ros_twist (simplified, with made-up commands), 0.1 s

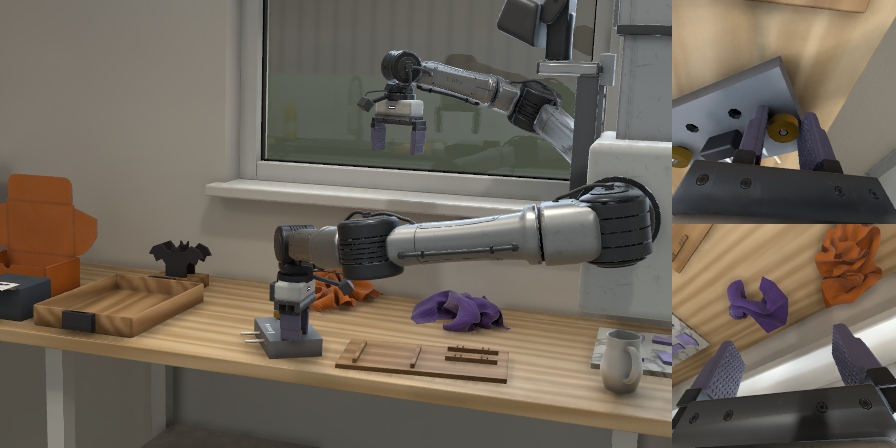R 528 -347 389, 1 0 -100, 93 -36 1, 94. L 629 0 51, 0 0 -100, -3 100 0, 34. Base. Camera -8 1671 577, 31 -93 -17, -95 -32 3

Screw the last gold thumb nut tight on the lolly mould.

right_twist: {linear: {x: 0.000, y: 0.000, z: 0.000}, angular: {x: 0.00, y: 0.00, z: 0.00}}
right_gripper: {position: 0.094}
left_twist: {linear: {x: 0.000, y: 0.000, z: 0.000}, angular: {x: 0.00, y: 0.00, z: 0.00}}
left_gripper: {position: 0.038}
cmd_vel: {linear: {x: 0.000, y: 0.000}, angular: {z: 0.00}}
